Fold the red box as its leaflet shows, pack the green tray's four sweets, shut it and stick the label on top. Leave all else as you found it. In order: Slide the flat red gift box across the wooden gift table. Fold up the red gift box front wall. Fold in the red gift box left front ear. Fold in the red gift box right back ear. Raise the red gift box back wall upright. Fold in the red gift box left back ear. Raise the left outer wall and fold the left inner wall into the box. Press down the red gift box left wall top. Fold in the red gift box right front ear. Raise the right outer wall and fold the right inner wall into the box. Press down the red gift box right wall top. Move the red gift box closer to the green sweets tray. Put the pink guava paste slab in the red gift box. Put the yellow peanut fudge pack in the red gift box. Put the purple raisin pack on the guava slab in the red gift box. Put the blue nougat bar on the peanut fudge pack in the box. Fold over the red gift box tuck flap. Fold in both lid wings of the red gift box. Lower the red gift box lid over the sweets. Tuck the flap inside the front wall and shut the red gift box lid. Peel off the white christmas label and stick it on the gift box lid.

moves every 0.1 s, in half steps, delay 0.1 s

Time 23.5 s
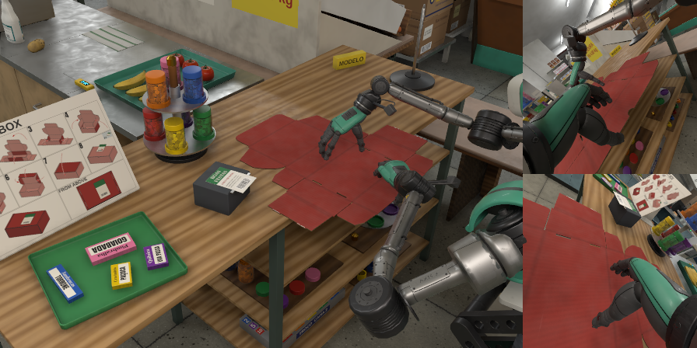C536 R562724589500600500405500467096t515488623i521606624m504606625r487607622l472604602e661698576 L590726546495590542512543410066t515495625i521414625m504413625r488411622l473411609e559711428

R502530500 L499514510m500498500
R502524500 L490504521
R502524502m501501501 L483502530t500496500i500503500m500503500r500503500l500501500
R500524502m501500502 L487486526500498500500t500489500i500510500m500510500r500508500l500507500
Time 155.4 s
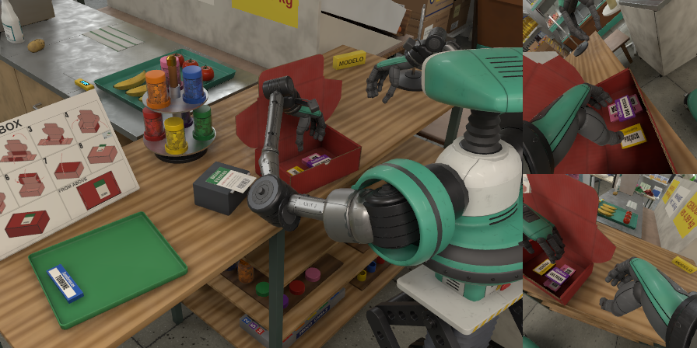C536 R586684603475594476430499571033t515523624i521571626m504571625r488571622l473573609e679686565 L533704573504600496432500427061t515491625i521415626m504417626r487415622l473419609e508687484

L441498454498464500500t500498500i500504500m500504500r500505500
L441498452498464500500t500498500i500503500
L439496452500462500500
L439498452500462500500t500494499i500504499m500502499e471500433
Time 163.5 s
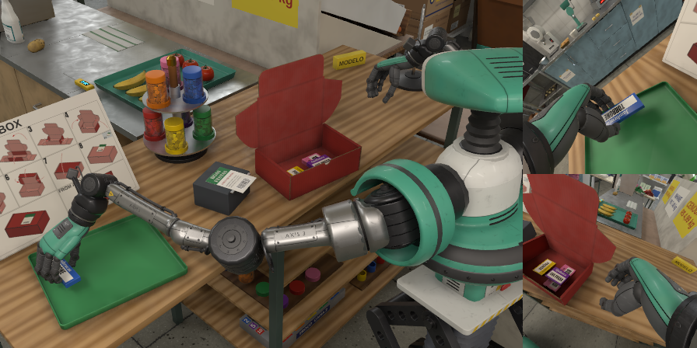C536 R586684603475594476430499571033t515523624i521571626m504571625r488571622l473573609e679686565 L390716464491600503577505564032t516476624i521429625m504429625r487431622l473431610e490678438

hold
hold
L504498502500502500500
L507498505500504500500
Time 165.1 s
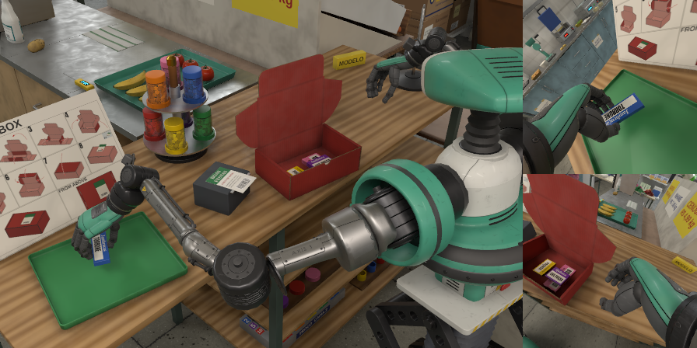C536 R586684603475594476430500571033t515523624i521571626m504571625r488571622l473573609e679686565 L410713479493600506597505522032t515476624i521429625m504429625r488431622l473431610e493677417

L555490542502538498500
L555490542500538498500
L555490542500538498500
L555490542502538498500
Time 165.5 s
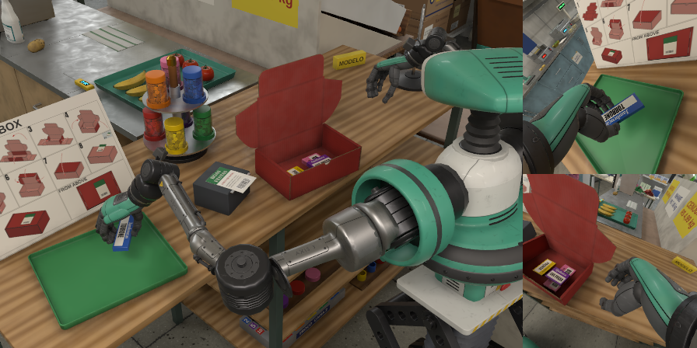C536 R586684603475594476430499571033t515523624i521571626m504571625r488571622l473573609e679686565 L422711489496600508600504494032t515476624i521429625m504429625r488431622l473431610e494673411

L555490542502536500500
L555490542500536500500
L553490543500538498500
L553490543502538498500
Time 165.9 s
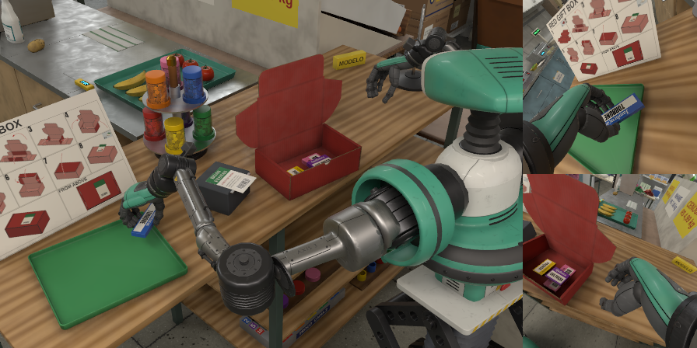C536 R586684603475594476430499571033t515523624i521571626m504571625r488571622l473573609e679686565 L434709498498600508594504467032t515476624i521429625m504429625r488431622l473431610e495670409

L555492542502538500500
L557492542500538500500
L555492542500538498500
L553492543500538498500e496512515
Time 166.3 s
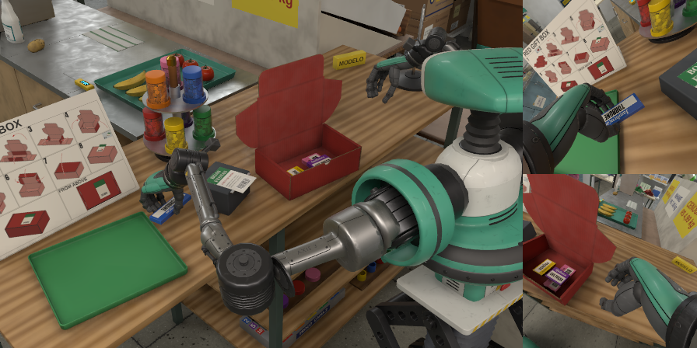C536 R586684603475594476430499571033t515523624i521571626m504571625r488571622l473573609e679686565 L446707508501600508581504441032t515476624i521429625m504429625r488431622l473431610e495671410

L555492542500538500500e494514521
L555490544502538500500
L555492544502536500500
L555492542500536500500
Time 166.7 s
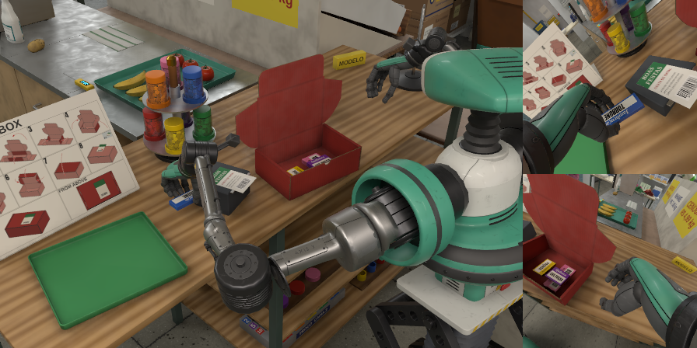C536 R586684603475594476430499571033t515523624i521571626m504571625r488571622l473573609e679686565 L458706517504600507560504420032t515476624i521429625m504429625r488431622l473431610e494675414

L555494542500538500500
L555494542500538498500
L555494542500538498500
L555494544500538500500
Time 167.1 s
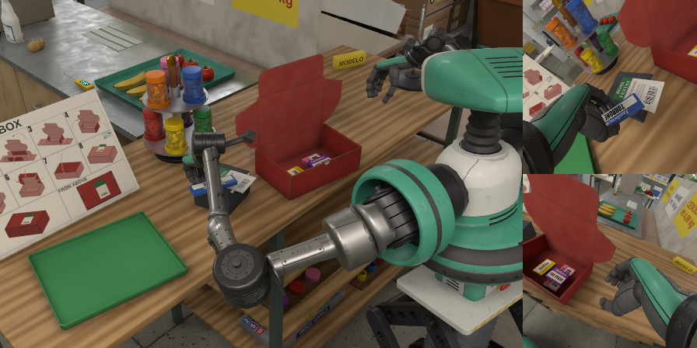C536 R586684603475594476430499571033t515523624i521571626m504571625r488571622l473573609e679686565 L470704527506600506536503407032t515476624i521429625m504429625r488431622l473431610e493681422

L555494544502536500500
L555494542502536500500
L555496542500538500500
L555496542500538500500
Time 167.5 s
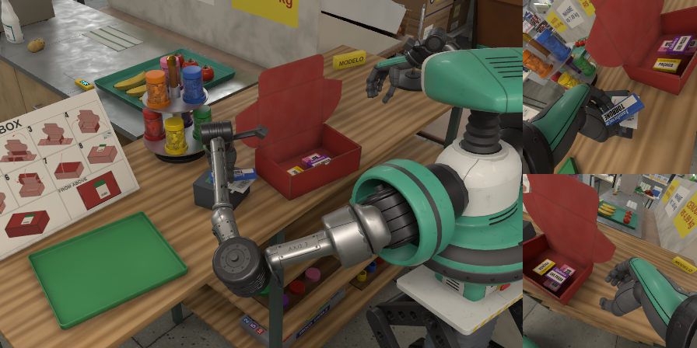C536 R586684603475594476430499571033t515523624i521571626m504571625r488571622l473573609e679686565 L482703536507600504508504400032t515476624i521429625m504429625r488431622l473431610e492686433

L555498542500536498500
L555498542500536500500
L555498542502538500500
L553498543502538500500
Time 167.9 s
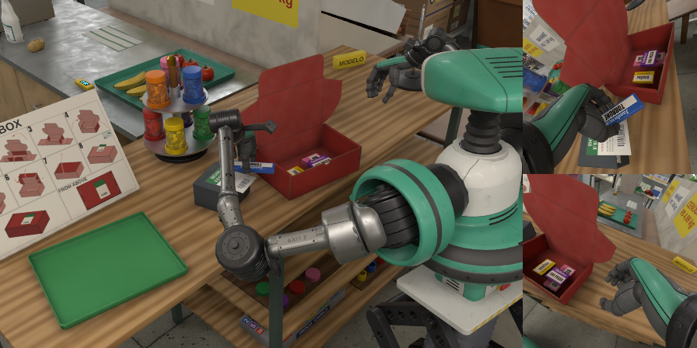C536 R586684603476594476430499571033t515523624i521571626m504571625r488571622l473573609e679686565 L494703546508600501480503402032t515476624i521429625m504429625r488431622l473431610e493689446

L553500543500536500500
L553500543500536500500
L553500543500538500500
R500494498t500501500i500499499m500499500r500499500l500499500 L553502541502538500500
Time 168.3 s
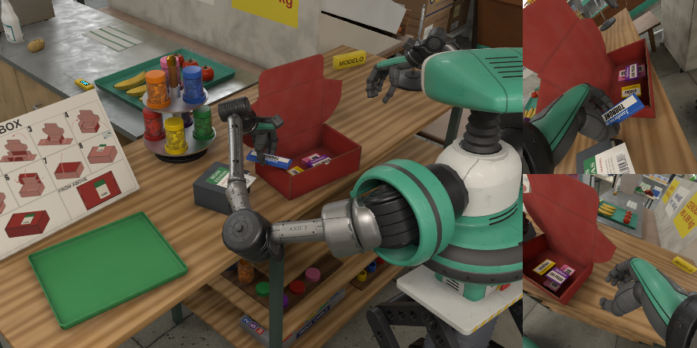C536 R586684603476594476430499571033t515523624i521571626m504571625r488571622l473573609e679686565 L505703555508600499453503412032t515476624i521429625m504429625r488431622l473431610e496689460

R493472491506502501500 L553502541502536500500
R486448479514502501500i500499500 L553504541500534500500
R477422468522502502500 L546504535500528500500
R470408463526504503500 L541512528500522500500
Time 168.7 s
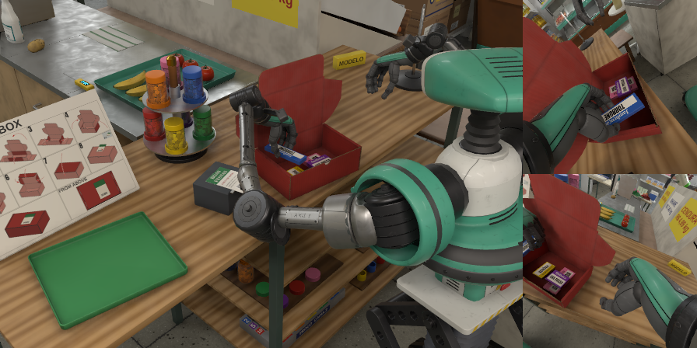C536 R585679601475595481430496572032t515524624i521570625m504570625r488570622l473573609e678684567 L517704564507600497430503428032t515476624i521429625m504429625r488431622l473431610e502688474

R464408460526506501500 L537542524502518500500
R456420460524506499500 L533572523502514500500e520518516
R440438468520508498500 L519574512500508500500
R425454478516508496500 L506560503
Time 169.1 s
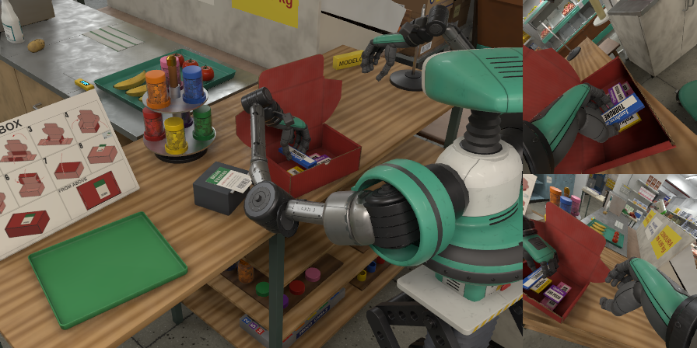C536 R577660594474596501433481572031t515524624i521570626m504570625r488570622l473573609e668677571 L525713570507600496421503439032t515476624i521429625m504429625r488431622l473431610e507689480

R410464489514510497500 L500546500
R399470499512510497500 L498532500
R394474507512510497500 L498520500
R395478511512512497500 L500512498t499493499i501503500r500501500
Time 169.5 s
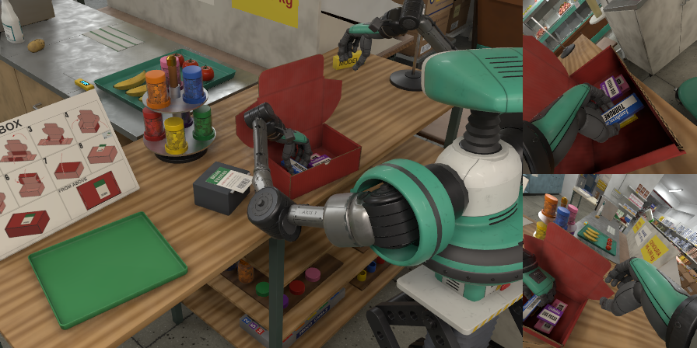C536 R558652591477597513438475574031t515524624i521570626m504570625r488570622l473573609e648668574 L526724571507600496420503440032t515476624i521429625m504429625r488431622l473431610e509693480

R395480515510512497500 Lt500498500i500501500m500501500
R397482517508510497500 Lt500501500i500499500m500499500r500499500l500499500
R413488517506508497500 Lt500501500m500498500r500499500l500498500
R435492515506506497500 Lt500502500i500498500m500498500r500498500l500497500
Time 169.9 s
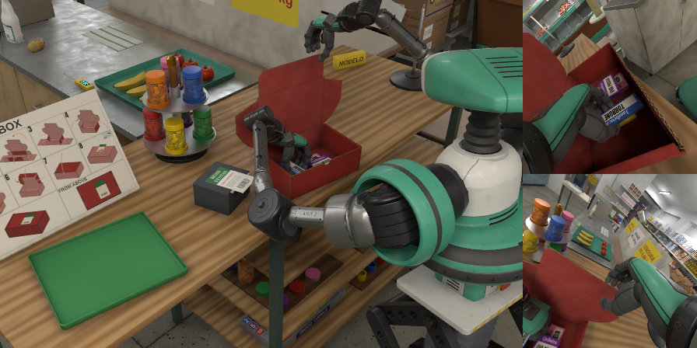C536 R536647595482596521443472578031t515524624i521570626m504570625r488570622l473573609e627659570 L526725571507600496420503440033t515477624i521428625m504429625r488430622l473431610e509693479

R465496510504504500500 Lt500502500i500498500m500497500r500497500l500497500
L500496500t500505500i500495500m500495500r500494500l500494500
R500500502 L502486500t500505500m500494500r500494500l500491500
L502470502i500498500
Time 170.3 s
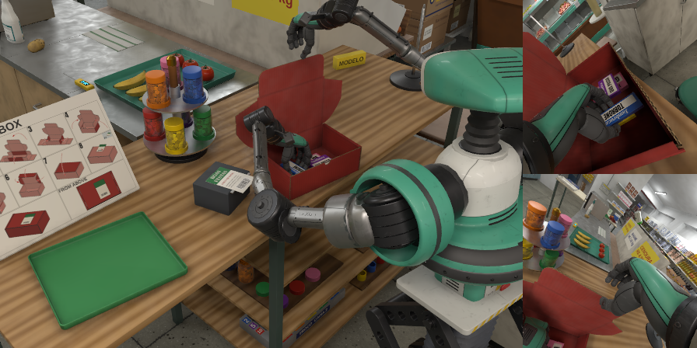C536 R527645597484596524445471579031t515524624i521570626m504570625r488570622l473573609e619654566 L526725571507600496420503440039t515480624i521425625m504425625r488426622l473427610e509693479

L498446500t500502500m500499500
L494426497500498500500
L482420486500492500500
L472426479500488500500
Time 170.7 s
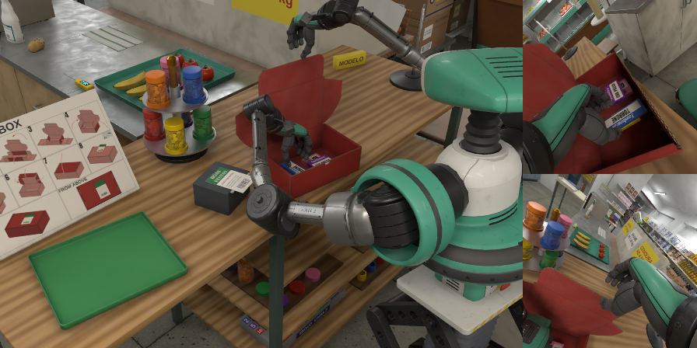C536 R527646597484596524445471579031t515524624i521570626m504570625r488570622l473573609e619655566 L525715571507600496420503440046t515483624i521423625m504422625r488422622l473420610e507689481

L478454484500492500500
R500500500
hold
hold
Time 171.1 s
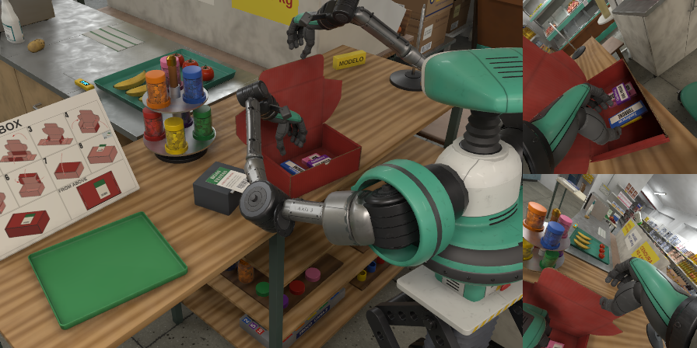C536 R526646597484596524445471579031t515524624i521570626m504570625r488570622l473573609e619655566 L521704568507600497424503435046t515483624i521423625m504422625r488422622l473420610e504686478

hold
hold
R498518496 L482498468500500504500t500499500r500503500l500504500
R495540494e509520507 L463498438503498506500t500492499i500504499m500501500
